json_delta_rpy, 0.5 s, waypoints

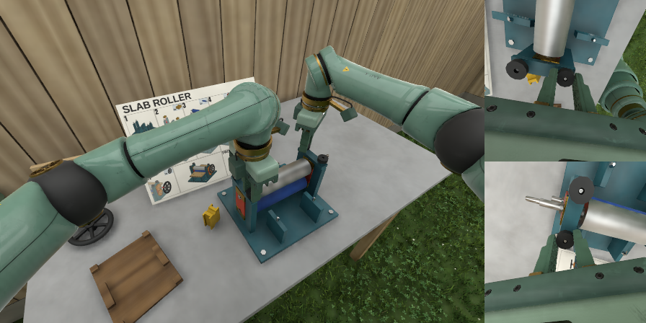R 625 -233 169, 0 -1 -100, -80 60 0, 25. L 472 -60 171, 1 -2 -100, -91 -41 0, 24. Base. Head -6 43. Camera 155 -9 562, 73 -7 -68, -10 -100 0

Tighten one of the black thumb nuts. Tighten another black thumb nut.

{"right": {"position": {"x": -0.3, "y": 1.0, "z": 0.3}, "rotation": {"roll": 0.0, "pitch": 0.1, "yaw": -6.2}, "grip": 0.00}, "left": {"position": {"x": -0.2, "y": -0.1, "z": 0.4}, "rotation": {"roll": 0.0, "pitch": 0.0, "yaw": -5.2}, "grip": 0.00}}
